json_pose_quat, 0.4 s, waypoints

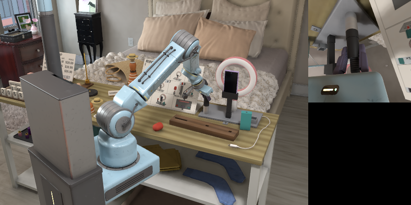R 715 92 106, 50 -10 -86, 19 98 0, 26. Base. Camera -589 -909 827, 62 66 -42, 72 -69 -2
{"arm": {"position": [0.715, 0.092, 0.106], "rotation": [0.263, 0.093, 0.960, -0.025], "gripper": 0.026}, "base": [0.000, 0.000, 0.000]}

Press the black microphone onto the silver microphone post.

{"arm": {"position": [0.715, 0.093, 0.108], "rotation": [0.256, 0.095, 0.962, -0.024], "gripper": 0.038}}
